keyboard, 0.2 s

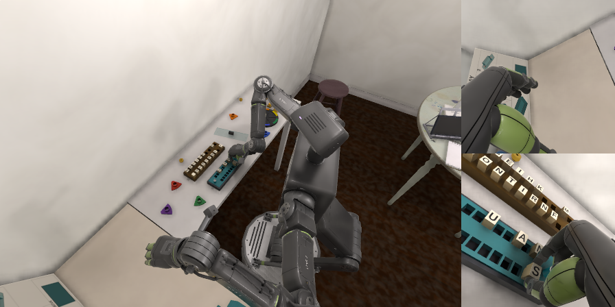R 22 1037 804, -3 100 2, -82 -4 57, 6, tips 15 32 124, 16 60 125, 7 45 63, -10 42 56, -22 42 51. L -156 707 215, 0 100 0, 94 0 -33, 96, tips 15 12 123, 21 -106 124, 4 -106 125, -13 -107 122, -28 -104 102. Base. Camera 1087, 0 77 64, 100 0 0

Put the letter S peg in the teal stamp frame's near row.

R> f4 x6
